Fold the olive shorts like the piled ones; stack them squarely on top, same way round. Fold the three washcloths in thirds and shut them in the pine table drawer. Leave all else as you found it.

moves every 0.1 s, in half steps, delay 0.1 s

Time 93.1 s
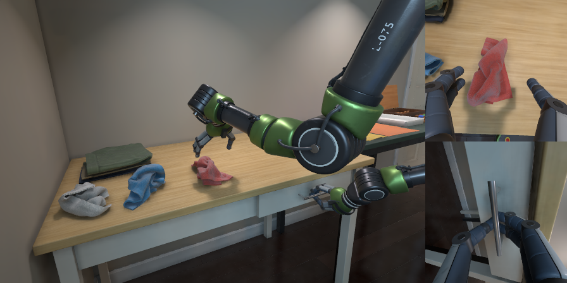C516 R594616456461526588489403524000t500496644i512503644m488503644e680541376 L500566455477582553592500539110t500564646i512437647m488438647e556535357

Rm500485492
hold
R504494493
R505494489
R506494485
R510494480
R511494476
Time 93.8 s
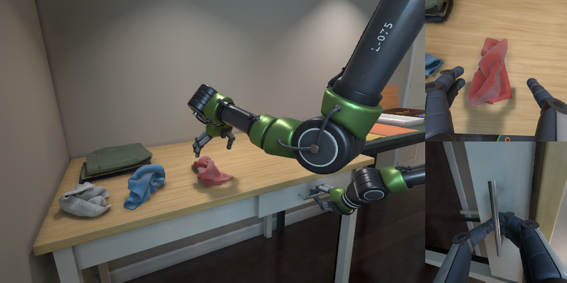C516 R594616456461526588489403524000t500497644i512502644m488502644e681541376 L500566455477582553592500539110t500564646i512437647m488438647e556535357

R514494473
R514494471
R515494469
R517494463
R520494460
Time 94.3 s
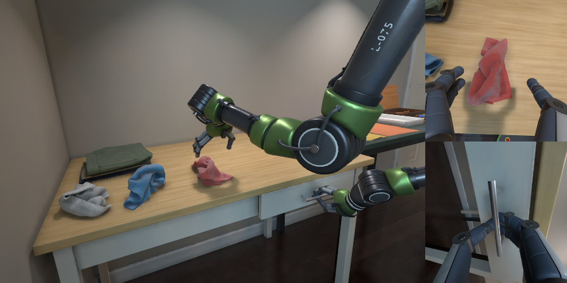C516 R596616452461526588489403524000t500497644i512502644m488502644e684541374 L500566455477582553592500539110t500564646i512437647m488438647e556535357

R520492458
R521492456
R521494456
R520494458
R515494467
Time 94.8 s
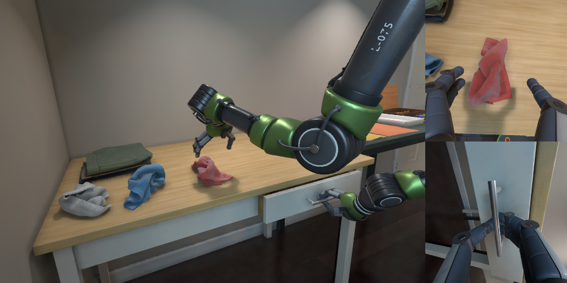C516 R599616445461526588489403524000t500497644i512502644m488502644e689540373 L500566455477582553592500539110t500564646i512437647m488438647e556535357

hold
hold
hold
hold
R506496487
R507498481
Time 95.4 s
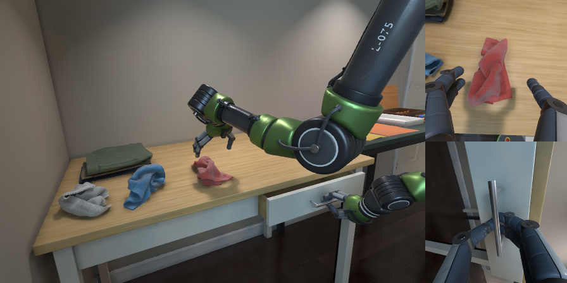C516 R600616443461526588489403524000t500497644i512502644m488502644e690540372 L500566455477582553592500539110t500564646i512437647m488438647e556535357

R512498472
R516498465t500523485
R521496456498500499500
R523496448496500499500
R526496445492500498500
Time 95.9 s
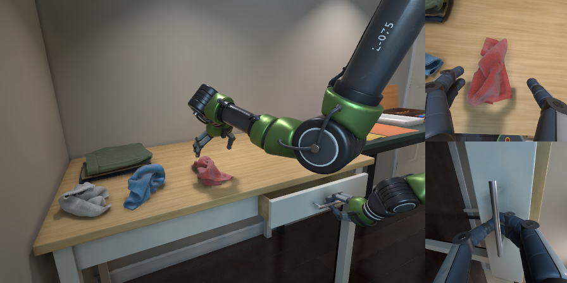C516 R602616439461526588489404524000t500497644i512503644m488503644e693540372 L500566455477582553592500539110t500564646i512437647m488438647e556535357

R526496443492500498500
R527496441490500497500
R527496441491500495500
R527496441489500495500
R527496441489500495500
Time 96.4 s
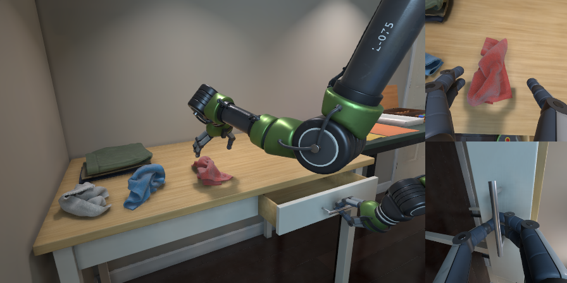C516 R606616429462532587487405530000t500497644i512503644m488503644e700539373 L500566455477582553592500539110t500564646i512437647m488438647e556535357

R527496441487500494500
R527496441487500494500
R525496441487500494500
R527496441487500494500
R525494441487498494500t500522486
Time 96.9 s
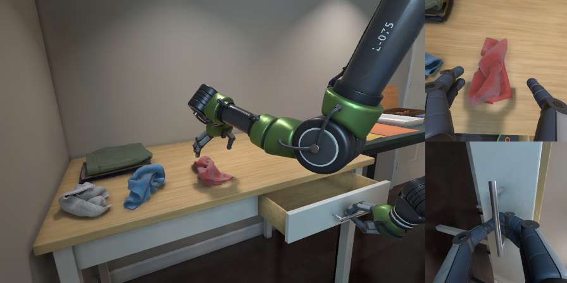C516 R611617419463540584484409537000t500498644i512503644m488503644e705537375 L500566455477582553592500539110t500564646i512437647m488438647e556535357

R524494442487500494500
R524494442489500495500
R524494442489500495500
R523494446
R522494452492500498500
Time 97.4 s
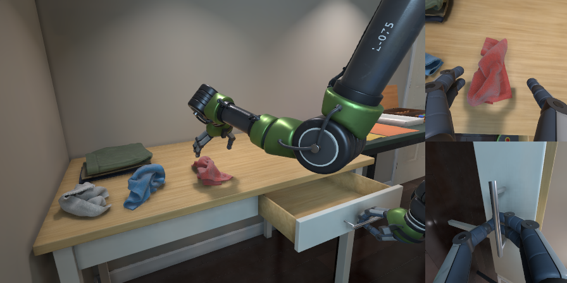C516 R615617410465548580480412544000t500498644i512503644m488502644e709536378 L500566455477582553592500539110t500564646i512437647m488438647e556535357

R517494461494500498500
R513494468
R509494476
R507494483498500499500
hold
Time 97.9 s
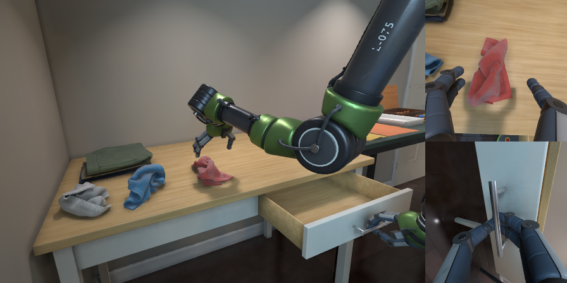C516 R617617404465551579479414547000t500498644i512503644m488502644e710536381 L500566455477582553592500539110t500564646i512437647m488438647e556535357

hold
hold
R506494485
R509494476498500499500
R512494470
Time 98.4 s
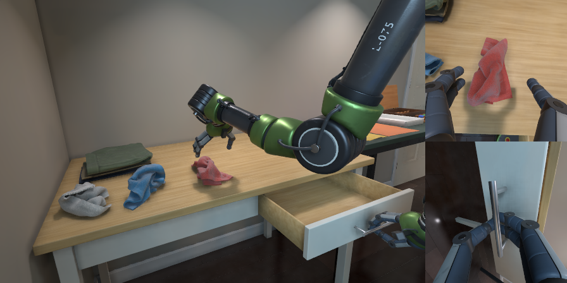C516 R618617403466552578479414547000t500498644i512503644m488502644e710536381 L500566455477582553592500539110t500564646i512437647m488438647e556535357

R514494466
R514494466498500499500
R514494464
R514494464
R514494464
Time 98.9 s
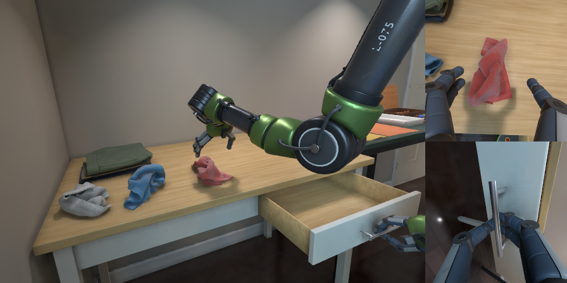C516 R620617398466553578479415548000t500498644i512503644m488502644e710535385 L500566455477582553592500539110t500564646i512437647m488438647e556535357

R514494464
R514494466
R512494472
hold
hold
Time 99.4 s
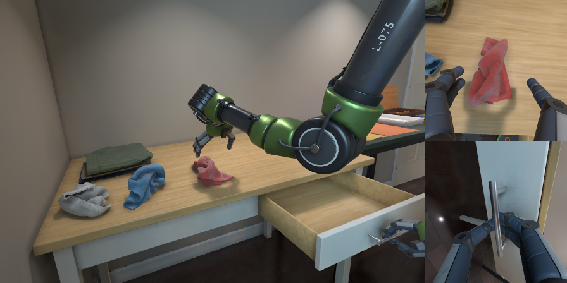C516 R622617394466553578479415548000t500498644i512503644m488502644e709535388 L500566455477582553592500539110t500564646i512437647m488438647e556535357

hold
hold
R507494483
R509494474
R514494466
R515494463
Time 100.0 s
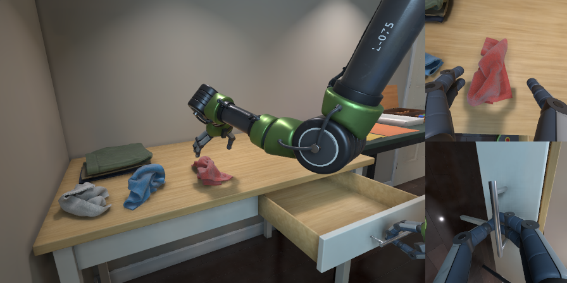C516 R623617392466553578479415548000t500498644i512503644m488502644e709535389 L500566455477582553592500539110t500564646i512437647m488438647e556535357

R515494463
R515494463
hold
R508494479
hold
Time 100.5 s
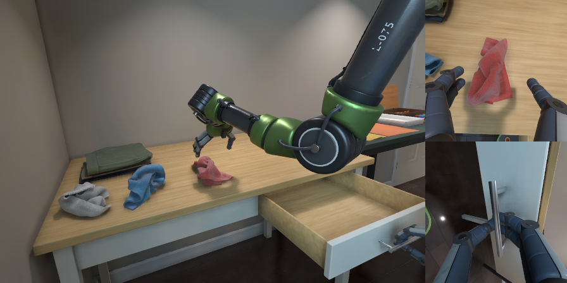C516 R625617387466553578479415548000t500498644i512503644m488502644e707535392 L500566455477582553592500539110t500564646i512437647m488438647e556535357

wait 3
R500496494t500512494i500493497m500492497
Rt500499500i500499500m500499500
R503494490t500499500i500501500m500501500
R504492487t500497500i500503500m500503500
R507490483t500487500i500514501m500513501
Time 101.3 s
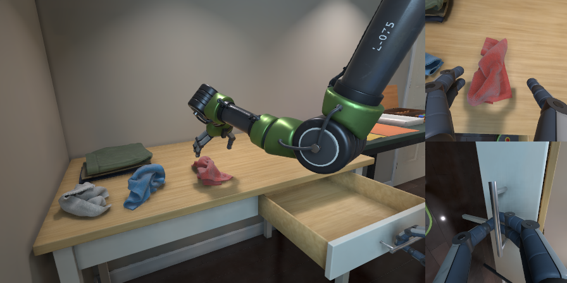C516 R625617386466553578479415548000t500495645i512505645m488504645e707535392 L500565455477582553592500539110t500564646i512437647m488438647e556535357

R510486478t500479500i500520500m500520500
R511484476t500476500i500524500m500524500
R513484477t500487500i500515500m500515500
R509488484t500497501i500504501m500505501
Ri500497501m500498501
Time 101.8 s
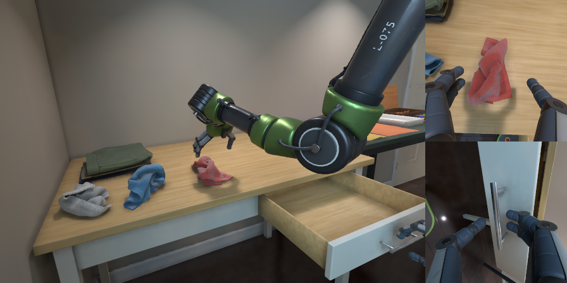C516 R627614383466553578479415548040t500471645i512529646m488528646e705535395 L500565455477582553592500539110t500564646i512437647m488438647e556534357

hold
Rt500501500
hold
hold
R501492498498504501500t500499500i500501500 Lt500492500i500508500m500507500
R499484498495508503500 L502500501t500489500i500512500m500511500
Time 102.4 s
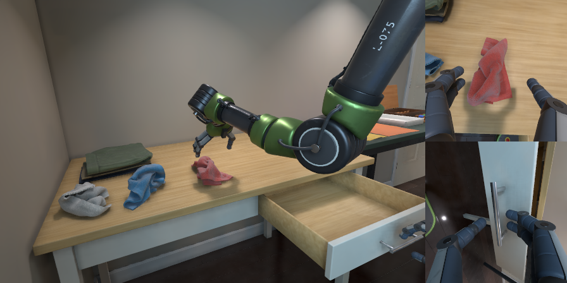C516 R627613382466553578479415549034t500474646i512525647m488526647e705535395 L500565455477582553592500539107t500563646i512439647m488439647e556534357

R494472498492516506500 L501500502498502499500t500489500i500512500m500511500
R492462498492522508500 L503500505t500489500i500512500m500511500
R490450499489530509500 L502500509t500489500i500512500m500511500
R489440501487536511500 L503500511496502501500t500489500i500512500m500511500
R487434503484540512500 L503502511496504501500t500489500i500512500m500511500
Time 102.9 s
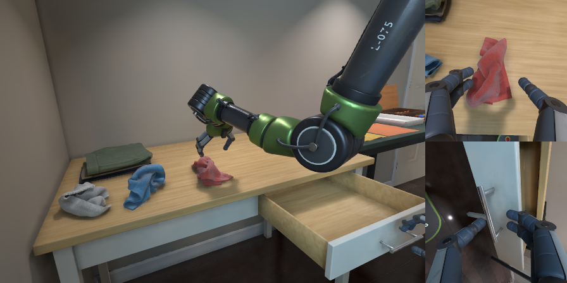C516 R626606382475557579491418556035t500473646i512526647m488526647e707535393 L500566456478582552592500538071t500545646i512457647m488456647e555534358

R486432504484542514500 L503502511496504501500t500489500i500512500m500512500
R484432506483542516500 L503504511496504501500t500488500i500512500m500512500
R484434506483542516500 L503502511t500488500i500506500m500512500
R481438507483542516500 L503500511496502501500t500492498i500506499m500506499
R480440511483542516500 L503502511496502501500t500497500i500503500
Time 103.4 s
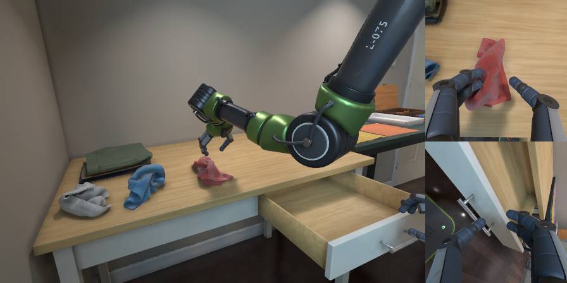C516 R623594383491564576516426565036t500473646i512526647m488526647e708536389 L501567458479584550593502536041t500529646i512471647m488472647e553533361

R475442514483542516500 L503502511496504501500t500493498i500506499m500506499
R473444515483540516500 L503502511t500486496i500511497m500512497
R470448519484540518500 L503502513496504499500t500497500i500502500m500502500
R469452520484540518500 L503502513496504499500t500504502i500498501m500498501
R464456523484540518500 L503502513496504501500
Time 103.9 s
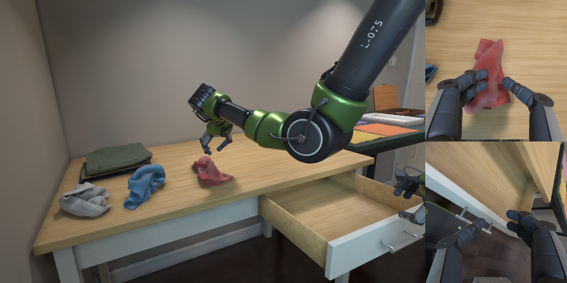C516 R618583386503573569542437565036t500473646i512526647m488526647e706537383 L501568461480585548594503534028t500522644i512477646m488477646e552531364

R461458527484540518500 L503502511496504501500t500505501m500497501
R456462531484540520500 L503502511
R450466536486540521500 L503502513496502501500
R447470541485540523500 L503502513496502501500
R442472544485540523500 L503502513496504501500
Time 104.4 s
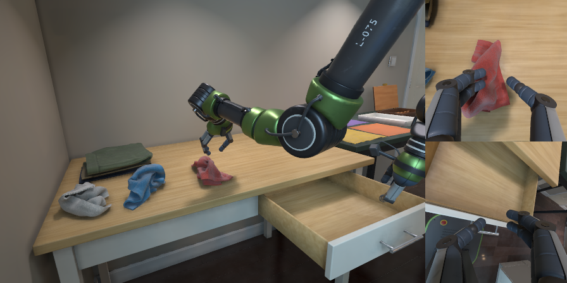C516 R609577392511581558566450556036t500473646i512526647m488526647e699539378 L501568464481587546595504532035t500527645i512474646m488474647e550530366

R437476549485538523500 L503502513496504501500
R431478555485538523500 L504502514496504501500
R423482561487538525500 L504502514496504501500
R417486566487536525500 L504502514496504501500
R411490573486536527500 L503502513496504499500
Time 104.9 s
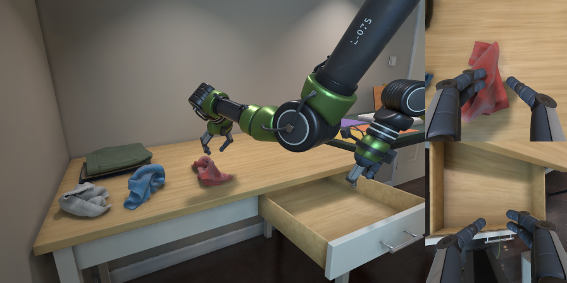C516 R595573403511588547585467541036t500473646i512526647m488526647e687540375 L502569466481588544595505529036t500527645i512474646m488474647e549528370

R406494577484534527500 L502502515496504501500
R402498583484532529500 L502502515496504501500
R400500584486530527500 L504504514496504501500
R401502587486528527500 L504502514496502501500
R401500587486526527500 L505502512496502499500
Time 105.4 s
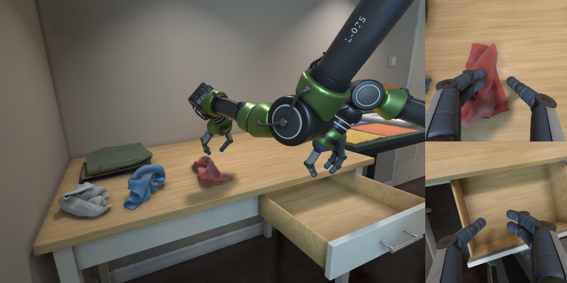C516 R576573418504593535596487523036t500473646i512526647m488526647e671540379 L502570469482589542596506527036t500527645i512474646m488474647e547526373

R403500587486526527500 L505500512496502499500
R405498588487524525500 L504502509496504499500
R415498582487522523500 L504500509496504501500
R428496573488518521500 L502500509
R445496557491514518500 L502500507
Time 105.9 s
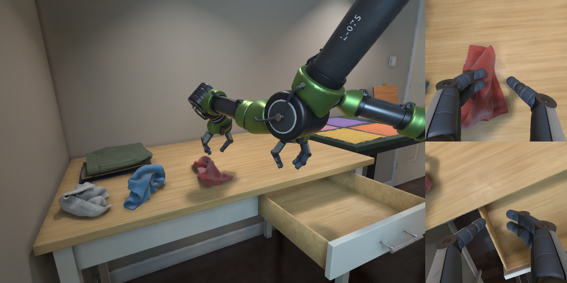C516 R558573434494596526600504508036t500473646i512526647m488526647e656537387 L502571472484590540597507525036t500527645i512474646m488474647e546524376

R461496543494510513500
R478496527498506508500 L504498501
R490496514499504504500
hold
hold
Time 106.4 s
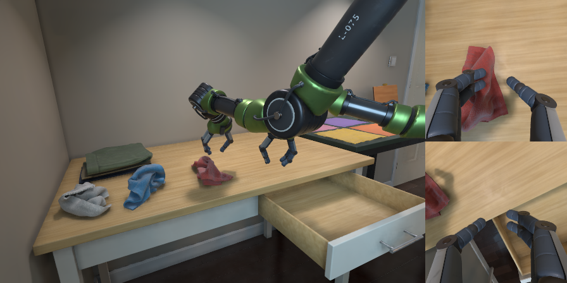C516 R552573440490597524600509503036t500473646i512526647m488526647e652535390 L502571472483590539597507525036t500527645i512474646m488474647e546523376

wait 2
R502488499e500490500 L502488499e496486505
R502472499e499472502 L502470499e496468505
R502452499e499454502 L502450499e496450505
R502440499e499444502 L502438499e496440505
R502438499e499440502 L502436499e496438505
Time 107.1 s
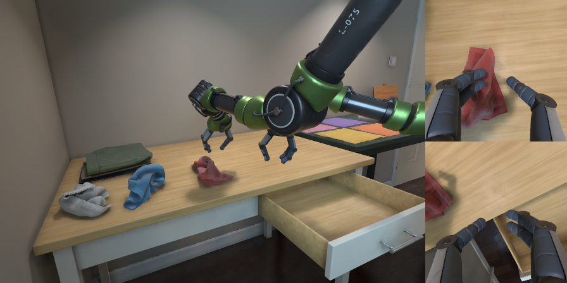C516 R552568440490597524600510503036t500473646i512526647m488526647e652530390 L502567472483590539597507524036t500527645i512474646m488474647e546518377

R502446499e499444502 L502446499e496442505
R502464499e499460502 L502464499e499458504
hold
hold
hold
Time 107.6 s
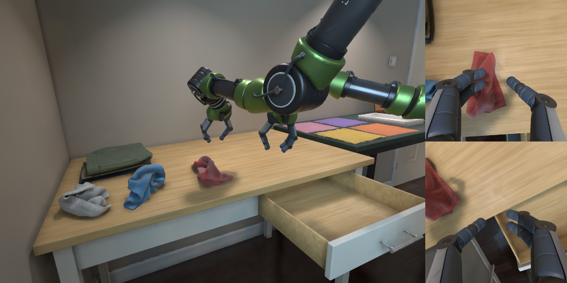C516 R552561440490597524600509503036t500473646i512526647m488526647e652523390 L502559472483590539597507525036t500527645i512474646m488474647e546511377

hold
B502502500
L504496499 B509509500
B521519500
B532530501
